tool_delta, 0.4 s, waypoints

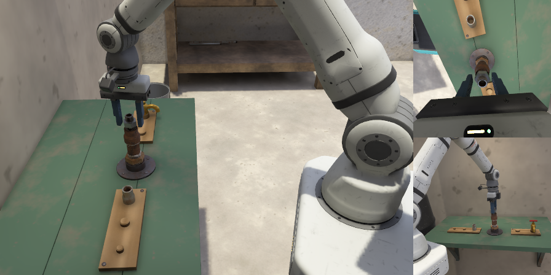R -191 492 759, 0 100 0, -99 0 11, 44. Base. Camera 647, 0 58 81, 100 -1 0

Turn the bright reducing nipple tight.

R500500501500500390500 B500500500
